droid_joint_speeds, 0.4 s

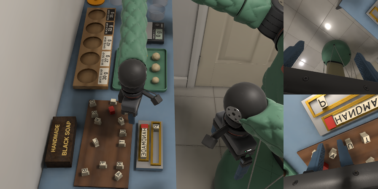R joints 110 37 -105 108 -76 83 -77, 726 -92 66, 0 0 -100, 57 82 0, 28. L joints 125 56 -99 120 -63 98 -115, 595 242 250, 0 0 -100, 0 -100 0, 110. Torso joints 491. Camera 974 611 1038, -24 -61 -76, -93 36 1

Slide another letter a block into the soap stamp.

[-0.11, 0.04, 0.10, -0.16, -0.06, 0.10, -1.71, 0.75, 0.00, 0.00, 0.00, 0.00, 0.00, 0.00, 0.00, 0.00, 0.002]
